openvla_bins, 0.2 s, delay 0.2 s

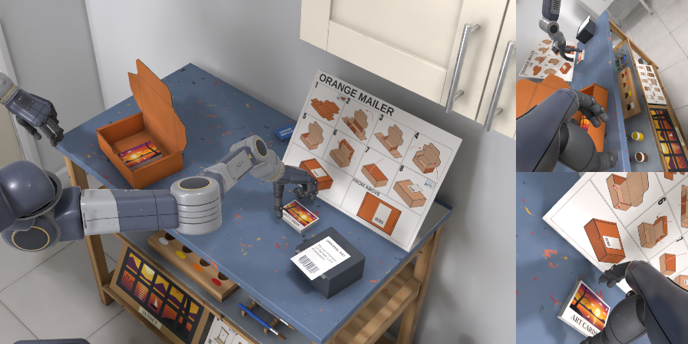R 93 80 1710, 17 85 49, 76 -43 48, 88, tips 15 -5 124, 24 98 126, 7 99 125, -10 40 66, -22 39 59. L -544 -88 1753, 17 59 79, -91 -23 36, 40, tips 15 -20 124, 23 -74 125, 6 -75 125, -10 -40 66, -21 -39 60. Base. Camera 2039, 0 -74 -68

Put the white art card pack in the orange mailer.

129 134 133 128 127 127 192 128 136 128 128 121 128 128 120 128 128 128 128 128 128 128 128 128 128 128 128 128 105 128 128 128 128 128 128 128 128 128 128 128 128 128 128 128 128 128 128
